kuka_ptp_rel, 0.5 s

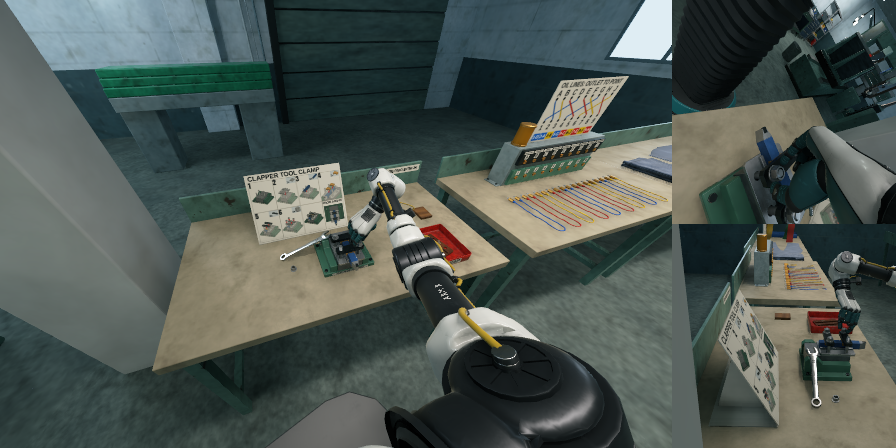R joints 48 34 50 62 -111 -118, 509 -431 994, 23 6 -97, -25 97 0, 15, tips 15 26 124, 15 68 125, 7 44 74, -10 40 66, -22 40 59. Torso joints 456. Base. Camera 64 -51 1568, 65 -41 -65, -53 -85 0

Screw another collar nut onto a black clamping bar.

GRIP(5.1)
SET_thumb({thumb_x 0.6, thumb_y 3.8, thumb_z -0.3})
SET_index({index_x 1.6, index_y -9.1, index_z -0.2})
